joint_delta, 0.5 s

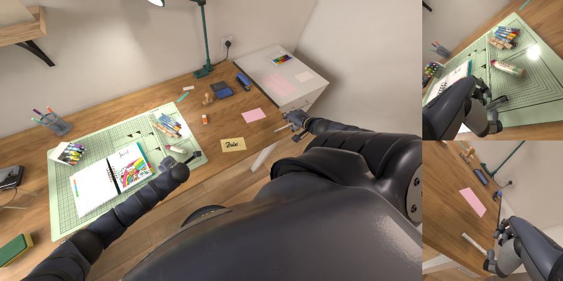R joints -50 60 15 88 11 -4 40, 331 -618 812, 19 -26 -95, 98 -1 20, 14, tips 17 26 107, 17 67 107, 7 44 74, -10 40 66, -21 40 59. L joints 28 12 -81 90 -7 -87 96, 415 -3 759, 0 0 -100, -96 -28 0, 18, tips 17 -24 106, 17 -70 108, 6 -43 74, -10 -41 65, -21 -39 59. Torso joints 792. Camera 107 -32 1486, 43 -24 -87, -49 -87 0

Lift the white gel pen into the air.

R767678073360607612660499t500500500i500500500m500500499r500500500l500500500 L516514523578537456498500t500500500i500500500m500500500r500500501l500500500
